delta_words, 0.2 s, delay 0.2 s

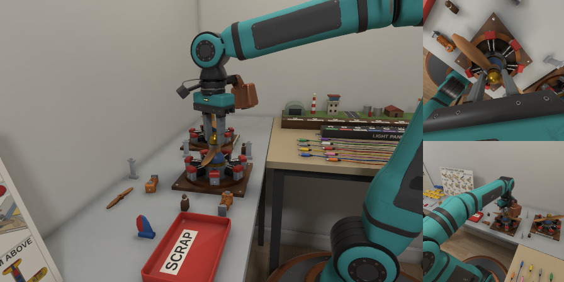R 1 222 675, 0 100 0, -68 0 73, 36. Camera 341, -1 32 95, 100 3 0

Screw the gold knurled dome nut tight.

R away 1 ccw 56
